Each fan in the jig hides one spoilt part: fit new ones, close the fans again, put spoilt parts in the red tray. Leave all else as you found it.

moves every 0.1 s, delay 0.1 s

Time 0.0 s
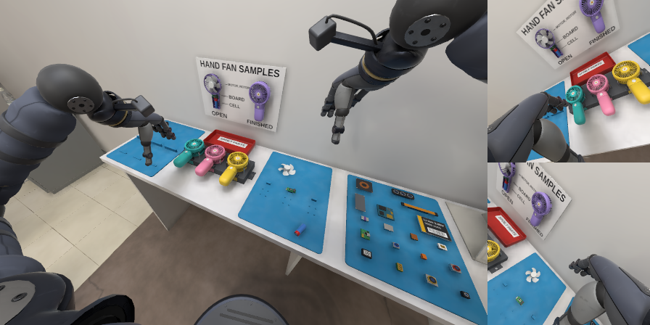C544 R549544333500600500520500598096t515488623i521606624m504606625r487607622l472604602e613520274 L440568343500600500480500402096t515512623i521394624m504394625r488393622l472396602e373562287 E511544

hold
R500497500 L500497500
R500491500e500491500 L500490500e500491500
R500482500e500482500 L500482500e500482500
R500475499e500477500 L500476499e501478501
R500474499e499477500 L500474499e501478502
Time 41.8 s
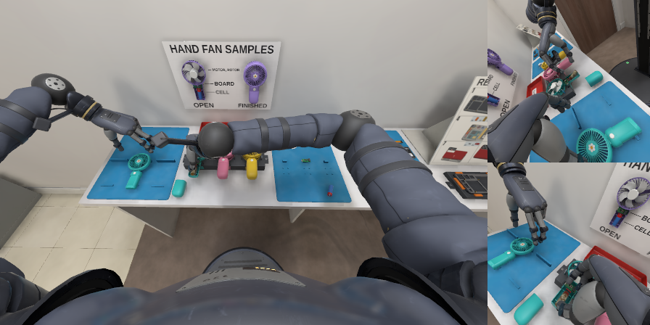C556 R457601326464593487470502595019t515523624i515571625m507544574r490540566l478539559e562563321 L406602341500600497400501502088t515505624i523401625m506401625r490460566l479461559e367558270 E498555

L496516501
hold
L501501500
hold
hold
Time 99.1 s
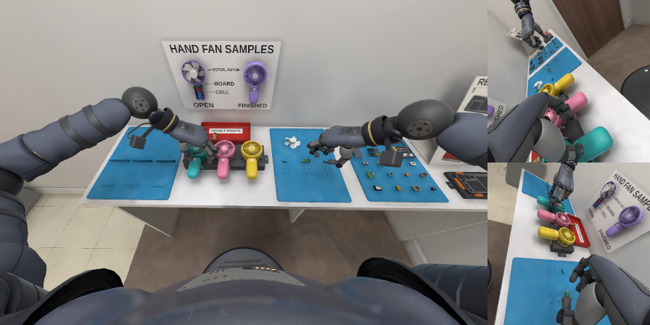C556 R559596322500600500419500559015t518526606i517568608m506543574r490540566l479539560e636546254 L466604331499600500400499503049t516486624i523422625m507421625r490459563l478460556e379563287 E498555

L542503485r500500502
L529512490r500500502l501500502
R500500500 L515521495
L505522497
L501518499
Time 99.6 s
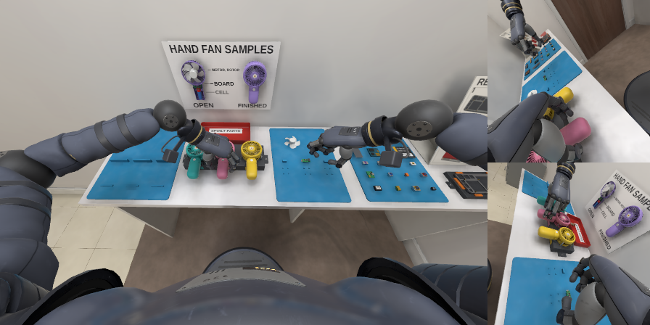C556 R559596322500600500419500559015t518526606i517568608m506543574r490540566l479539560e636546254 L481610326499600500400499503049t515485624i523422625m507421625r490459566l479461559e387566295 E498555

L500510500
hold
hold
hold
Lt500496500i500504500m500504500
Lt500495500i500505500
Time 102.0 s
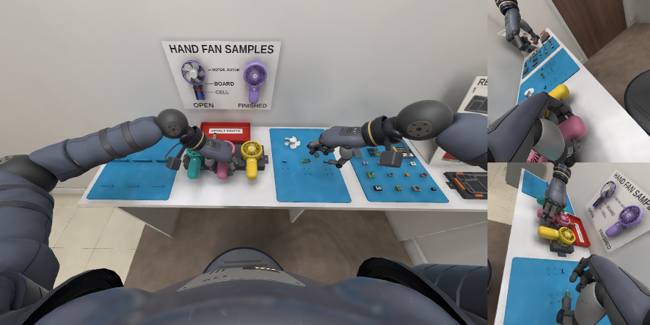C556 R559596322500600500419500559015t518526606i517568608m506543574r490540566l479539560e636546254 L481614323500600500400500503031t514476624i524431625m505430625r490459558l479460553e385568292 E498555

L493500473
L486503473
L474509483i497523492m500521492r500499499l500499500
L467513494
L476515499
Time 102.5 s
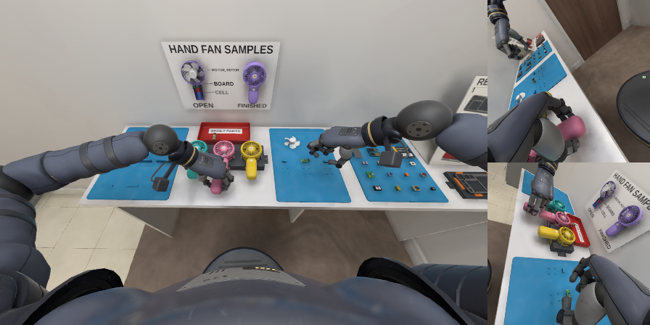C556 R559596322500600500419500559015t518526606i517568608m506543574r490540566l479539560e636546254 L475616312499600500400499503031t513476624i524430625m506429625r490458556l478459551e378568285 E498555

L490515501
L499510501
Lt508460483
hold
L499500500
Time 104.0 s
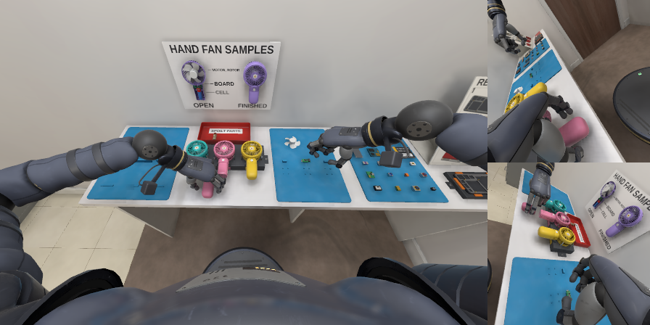C556 R559596322500600500419500559015t518526606i517568608m506543574r490540566l479539560e636546254 L469618312500600500400500503065t515493624i524413626m507413625r490459560l478460553e375568280 E498555

L502466506t500508500r500500502l500500503e500484508
L507471520m500499500l500500502
L512481534r500500502l500500502
L515490542r500500502
L516495544
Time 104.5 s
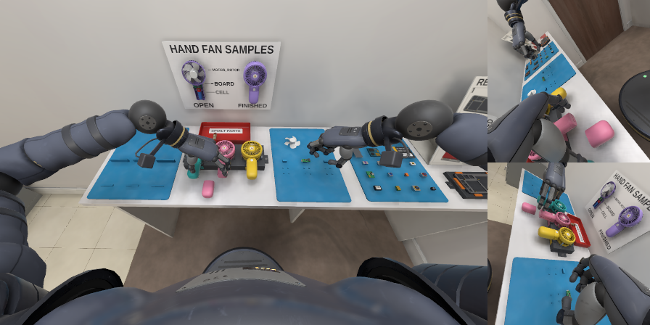C556 R559596322500600500419500559015t518526606i517568608m506543574r490540566l479539560e636546254 L473604322500600500400500503088t515505624i524402625m506402625r490459563l478461559e379562287 E498555

L516496544r500500502
L516497543
L513504538
L510511530r500501501
L506516517e511504507
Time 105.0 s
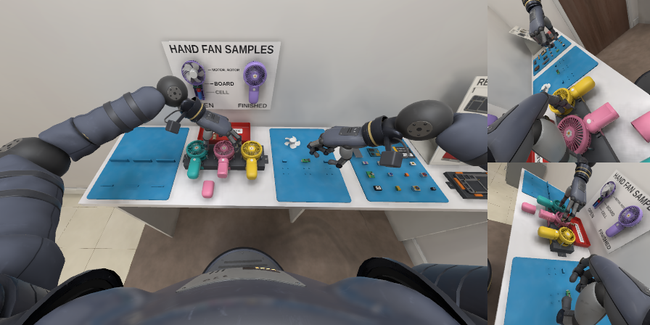C556 R559596322500600500419500559015t518526606i517568608m506543574r490540566l479539560e636546254 L481604344500600499400500503088t515505624i524402625m506402625r490459565l479460559e393564301 E498555

L502515506
L500509500
hold
hold
Lt500496500i500504500m500504500
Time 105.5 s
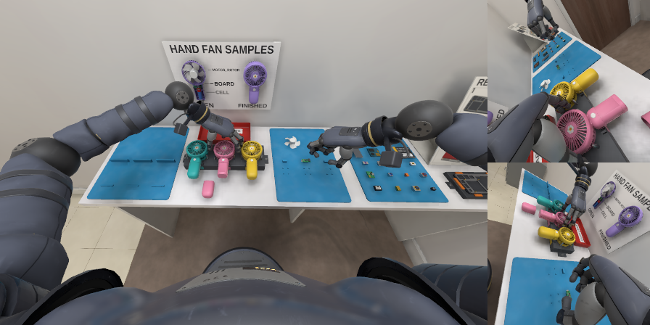C556 R559596322500600500419500559015t518526606i517568608m506543574r490540566l479539560e636546254 L482609347500600500400500503088t515505624i524402625m506402625r490460566l479460559e396566303 E498555

L500500500t500495500i500505500m500505500
Li500505500m500505500
Lt500496500i500505500m500505500
Lt500495500i500505500m500505500
Lt500498500i500505500m500505500
Lt500501500i499500500m500501500
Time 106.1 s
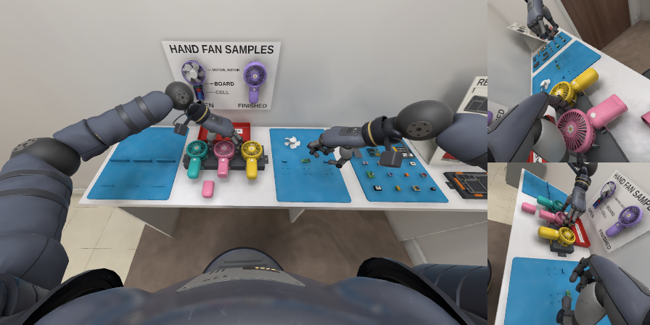C556 R559596322500600500419500559015t518526606i517568608m506543574r490540566l479539560e636546254 L482609347500600500400500503075t515499624i524409625m506409625r490460566l479460559e396566303 E498555

Lt501486500i499506500m500506499r500500499
Lt501471499i499513500m500512499r500500497l500500498
Lt502460495i499519499m500517497l501500497
Lm500517497r500500497
Lt503461495i499520499m500519497r500500497l501499498
Lr500500497l500500498
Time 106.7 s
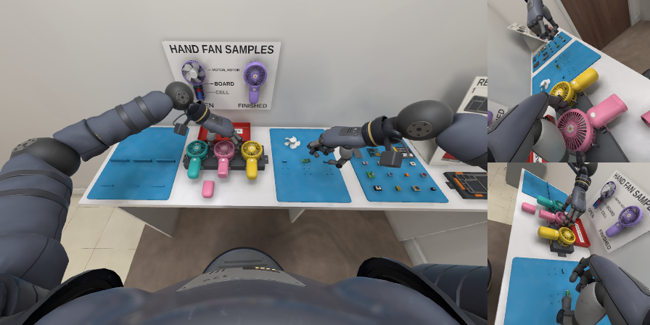C556 R559596322500600500419500559015t518526606i517568608m506543574r490540566l479539560e636546254 L482609347499600500400499503071t514496625i524411625m506411625r491460562l479460556e396566303 E498555

Lt503462494r500500497l500500498
hold
Lt503461494r500500497l500499498
L500498500
L500496500
L500495499r499499499l500499498
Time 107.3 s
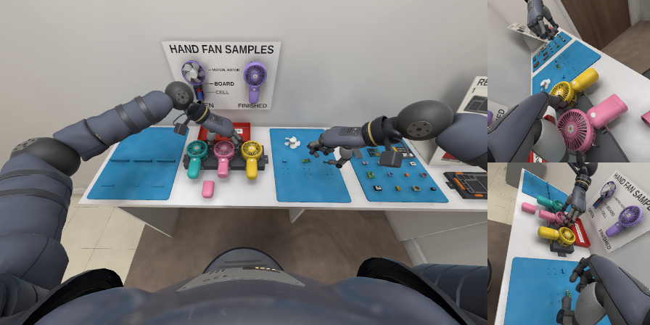C556 R559596322500600500419500559015t518526606i517568608m506543574r490540566l479539560e636546254 L482609347499600500400499503070t515496625i524411625m506411625r491460558l479459553e396566303 E498555

L500493499
L500491500
L500489499r500498499
L499486499
L494481500
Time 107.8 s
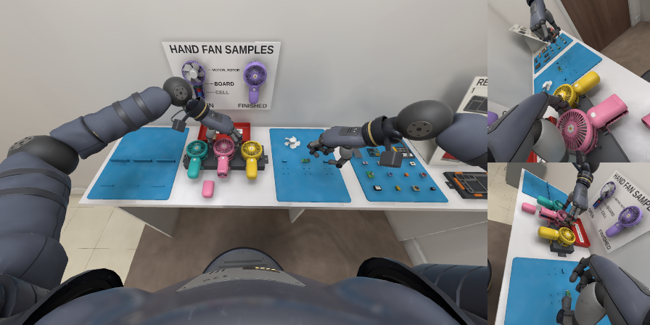C556 R559596323500600500419500559015t518526606i517568608m506543574r490540566l479539560e636546254 L482605347500600500400500503070t515496625i524411625m506411625r490458557l478458551e396565303 E498555

L478483498
L461490494
L450496493e469496474
L448500493e470496472
L448501493e473496472
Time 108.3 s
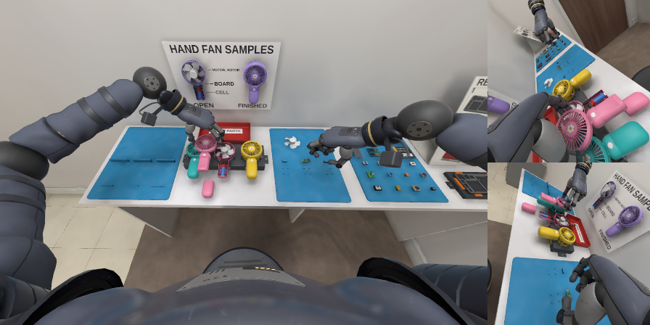C556 R559596322500600500419500559015t518526606i517568608m506543574r490540566l479539560e636546254 L465599345500600500400500503070t515496625i524411625m506411625r490458556l478458551e387561296 E498555

L449501493e475496471
L449501493e478495472
L449501494
L449505494499500501500
L453510494
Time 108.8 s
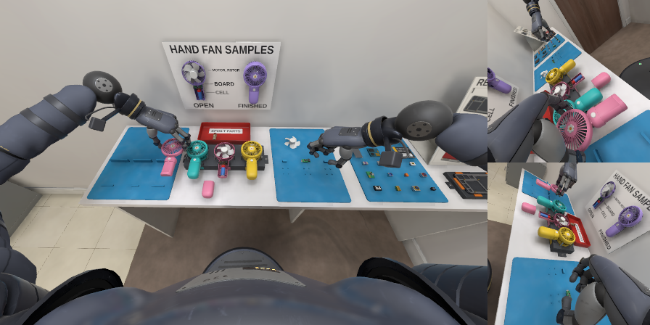C556 R559596322500600500419500559015t518526606i517568608m506543574r490540566l479539560e636546254 L437600342500600500400500503070t515496625i524411625m506411625r490458556l478458551e373559281 E498555

L466523495
L482534497
L493535499
L498529501
L500521500t504462495i498520499r500499499
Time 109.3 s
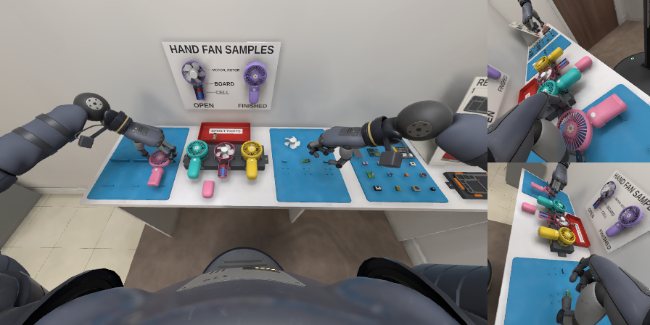C556 R559596322500600500419500559015t518526606i517568608m506543574r490540566l479539560e636546254 L424614340499600499400499503070t515496625i524411625m506411625r490458556l478458551e370562273 E498555

L501513499
L501506500
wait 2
Lt501471497i498515499m500514498
Lt500490500i499505500m500505500
Lt500501500i500499500m500499500
L500499500t500502500i500498500m500498500
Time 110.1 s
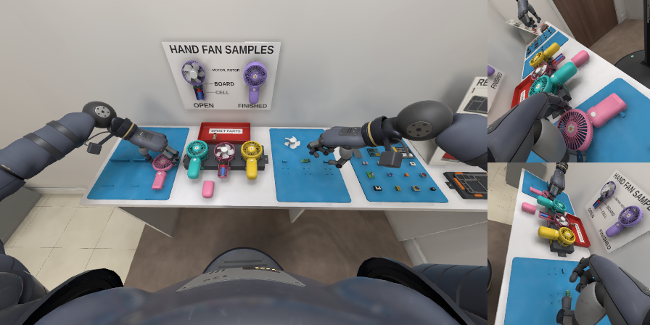C556 R559596322500600500419500559015t518526606i517568608m506543574r490540566l479539560e636546254 L425619340499600499400499503071t516497624i524411625m506411625r490457556l478458551e370564273 E498555

L500493500t500503500i500497500m500497500e498494499
L499486500t500503500i500496500m500496500
L500484500t500503500i500495500m500495500r500502504l500500503
L501486499t499502500i500497500l500501503
L500492499r500502507l501502506
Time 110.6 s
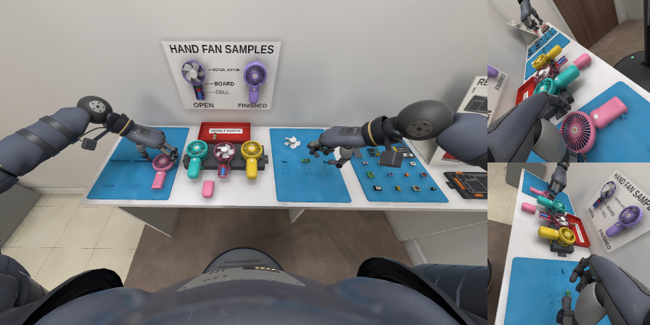C556 R559596322500600500419500559015t518526606i517568608m506543574r490540566l479539560e636546254 L424614340499600500400499503081t516502624i524406625m506406625r490457556l478458551e369562273 E498555

Lt499500500l500501504
Lr500500504l500500503
Lt500499500r500500502l500500502
R499500500t500504500i500496500 L500499500t500495500i500505500m500504500r500500503l501501503
R493500501500499500500t500501500i500498500 L500494500t500488500i500512500m500512500
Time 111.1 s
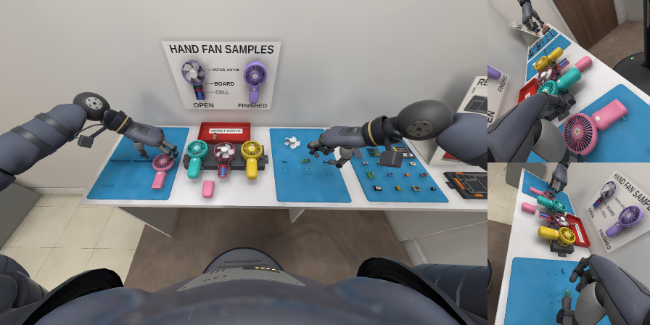C556 R559596322500600500419500559014t518526606i517568608m506543574r490540566l479539560e636546254 L424612340499600499400499503083t515502624i524404625m506404625r490459564l478460558e369561273 E498555

R485501502500497500500t500504499i501496498m500500498r500500498l500500498 L500488500t500488500i500512500m500512500
R474501504500494500500t500499500i500499500m500501500r499500500l501500500e492494527 L501480500501500500500t500488500i500512500m500512500
R466502506499492500500t500502499i501496499m500500499r500500499l500500499e488491538 L505476499502501500500t500489500i500512500m500512500
R461502507499491499500t500501501i500499501m500500501r500500501l500500501e485492544 L515479495505503499500t500489500i500512500m500512500
R458502507499490499500t500502500i500498500 L526486492508504498500t500490500i500512500m500512500
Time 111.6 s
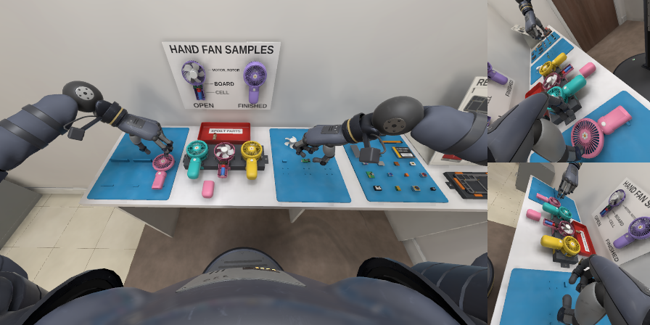C556 R544597325501600499413501550008t517530605i518563607m507543573r490540565l478539559e631543271 L427603339499600503400499505043t515483624i524425625m506425625r490459566l479461560e369559273 E498555

R456502506499490500500t500500501i499501501 L534493489510505497500t500491500i500511500m500512500
R456502507499490500500 L537499488511506497500t500490500i500505500m500505500
R456502507499490500500 L536501488512506497500t500495500m500502500
R456502507499490500500e467494540 L536501488512506497500t500493498i499505499m500505498r500500499l500500499
R456502507499490500500 L536501488512506497500t500498500i500502500m500503500r500501500e501504501
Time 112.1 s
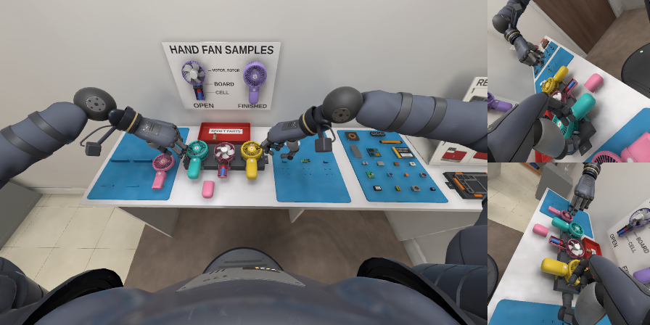C556 R523598328502600496406503534009t517530606i518564608m507543574r490540566l478539560e620542290 L444601335505598521401502514023t515472624i524434625m506434626r490459566l479461560e368560271 E498555

R456501507500490500500 L536501488512506497500t500491498i499505499m500505499r500500499e503503504
R456501506499490500500 L536501488511506498500t502480493i499509497m499508496r500500497l500500498e504503507
R456502506499490500500 L536502488511506498500t500498500i500502500m500501500r499500500l500500501e506507509
R456502507499490500500 L536501489512506497500t499507502i501496501m500496501r500500501l500500501e507507510
R457504507500490500500 L536501489512507497500m501494503r500500502
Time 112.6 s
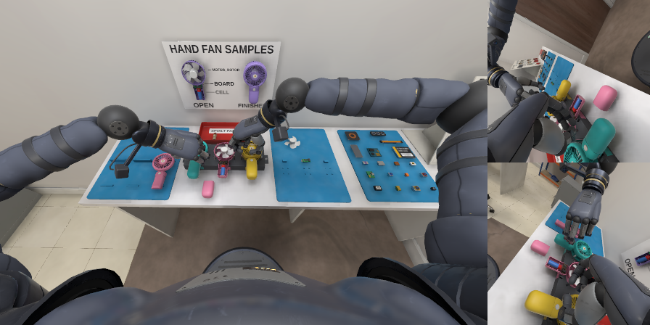C556 R497599333504600495401504514009t517530606i518564608m507543574r490540566l478539560e595541312 L466602328513589543404501527008t516463623i523440625m506440624r490460565l479461559e371563275 E498555

R461509506500491500500 L536501489512506497500
R467515505499493500500 L535503489511506497500
R480523503500496500500 L528508491509505498500
R492527502 L520513493506503499500
R499523501 L511514496504502499500
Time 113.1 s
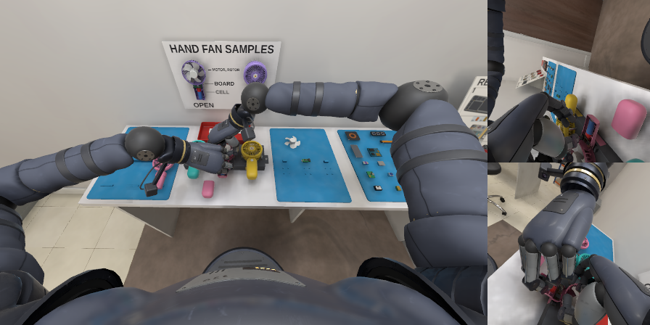C556 R483607335505600495400505503009t517530606i518564608m507543574r490540566l478539560e581546318 L482604324521580556406500535018t515469624i524437625m507437625r490460566l479461560e376568281 E498555

R501517500500500500500 L504512498
R500508500 L500507500
hold
R500500500
hold
L499501500
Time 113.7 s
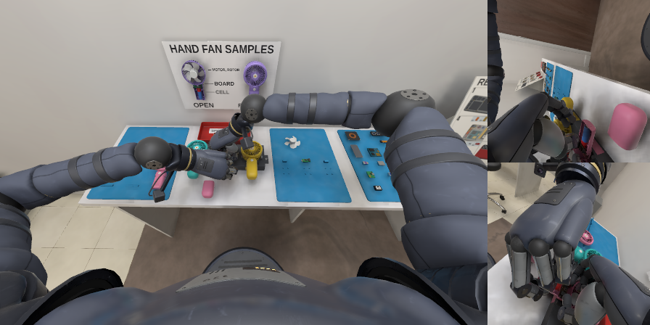C556 R483613335505600495400505503009t517530606i518564608m507543574r490540566l478539560e580550319 L483608324522579557407500537018t515469624i524437625m507437625r490460566l479461560e377571281 E498555

R501504500 L494505504
R501508499 L489509508
R500511499 L491510507
R500510500 L496510503
R500507500 L500506500
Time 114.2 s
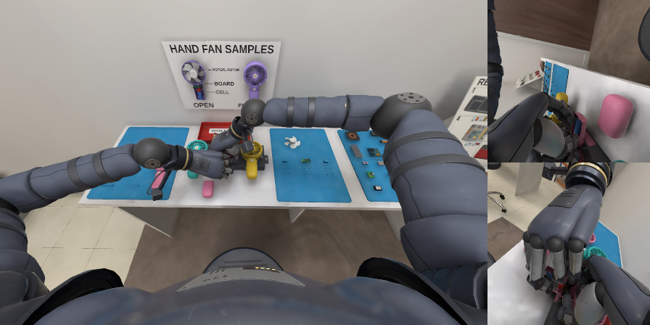C556 R483616335505600495400505503009t517530606i518564608m507543574r490540566l478539560e580552319 L480611326522579557407500537018t515469624i524437625m507437625r490460566l479461560e375571279 E498555

L500504500
hold
hold
Rt500504500i500497501 Li501497501
Ri500496501
Rt500504501 Li501497502
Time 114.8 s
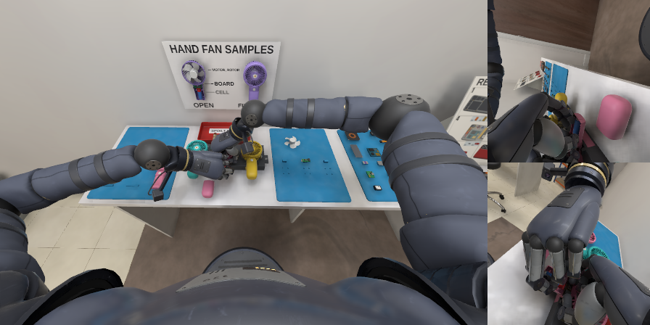C556 R482616335504600495400504503007t517531606i518563607m507543574r490540566l478539560e580553319 L480612326523579558407500537017t515469624i523438625m507437625r490460566l479461560e375572279 E498555

Rt500499500i500496500 Li501497502
Ri500495500 Li501496502
hold
Ri500496500 Li501495501
Ri500500501
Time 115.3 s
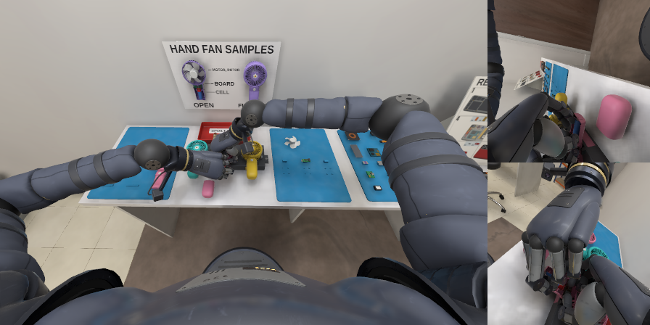C556 R482616336504600495400504503005t517531606i518558607m507543574r490540566l479539559e580553319 L480612326523579558407500537017t515469624i523438625m507437625r490460566l479461560e375572279 E498555

Rt501504499i501497499m500500499r500500499l501500499
Rm500500498r500500498 Li502495501
Rt500504499l500500498
Ri500496498m500500498r500501498
Rt500504498i500495498 Li502494501
Ri501494498r500501498l500500499
R501503500
Rt500505497i501493497m500500499l501501499 Li502494501
R501502500
R501501500t500507497i501491496m500500498r500500499l501500499 Li502493501
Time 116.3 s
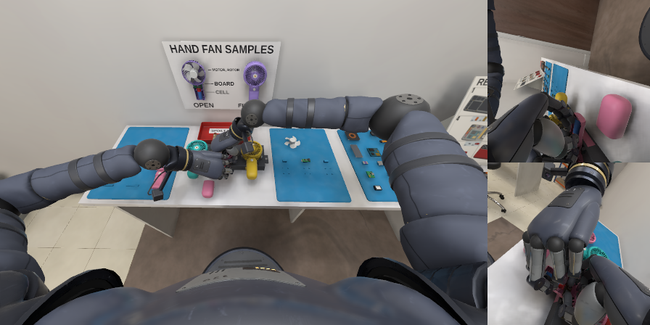C556 R483616335505600495400505503004t518533606i518559608m507543571r490541562l479540557e580553319 L480612326523578558407500537018t515469624i524438625m507437625r490460566l479461560e375572279 E498555

R501500500
R501498501t501508496i502490495l500500499
R501498501 Li501494502
R501497500t501509495i502489494m500500499r500500499e501495500
R501496500t501511494i502487493l500500499e501495500
R501495501t501512494i503486492e501495500
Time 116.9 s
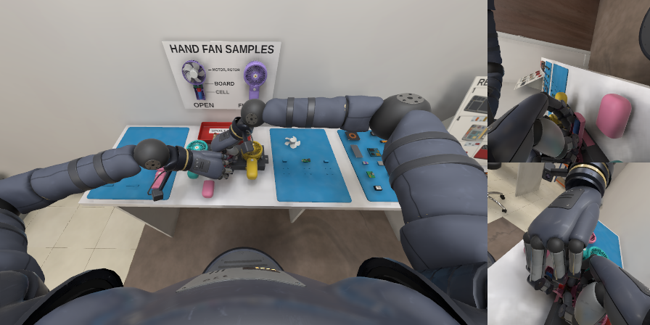C556 R483616335505600495400505503004t517533606i518559609m507543569r490541561l479540555e580552319 L480612326523579558407500537018t515469624i524437625m507437625r490460566l479461560e375572278 E498555

R501495501i503485491r500501499
R501494501t501513493m500501499
Ri503484489
Rt501514492i501484489l500501499
R500494500t501514491i502483488m500500499r499500499 Li502494502
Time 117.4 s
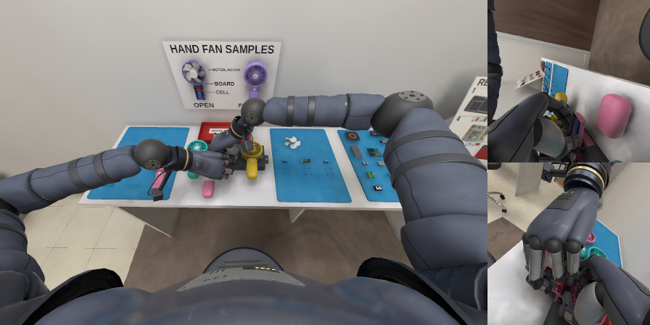C556 R483615335505600494400506503003t518534607i520559610m507544567r490542560l479540555e580551318 L480612326523579557407500537018t515469624i523437625m507437625r490460566l479461560e375572278 E498555

hold
Rt502516490i503482488
R501500500
Rt503518489i504482488m500500499r500500499l501500499 L500504500
R500501500500499500500 Li502493501
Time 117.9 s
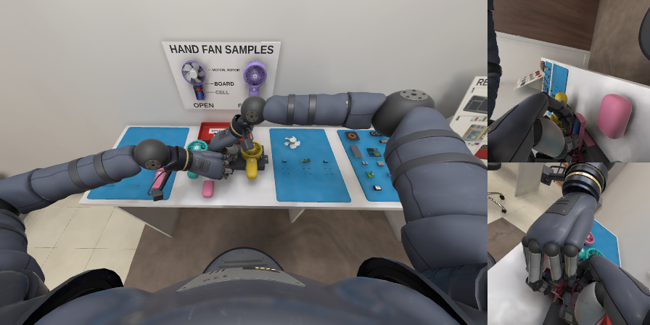C556 R483614335505600495400505503004t517532608i519558609m507544567r490542559l478541554e580551319 L480612326523579558407500537018t515469624i524437626m507437625r490460566l479461560e375572279 E498555

Rt503519488i504481487
R499500500
R498501501t502521486i504481486m500500499r500501499
R498502501
R499503500t502522486i504480486l500500499
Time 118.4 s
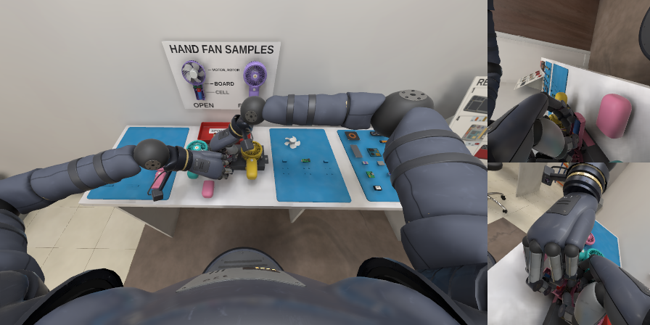C556 R482614335505600495400505502004t518532608i518558608m507544565r490542558l479541553e579551319 L480612326523578558407500537018t515469624i524437625m507437625r490460566l479461560e375572278 E498555

R500503500t502522485i504479485m500500499
Li502493502
Rt503524484r500500499l500501499
Rt503524483i504479484m500501499
Rt503525482i504478484
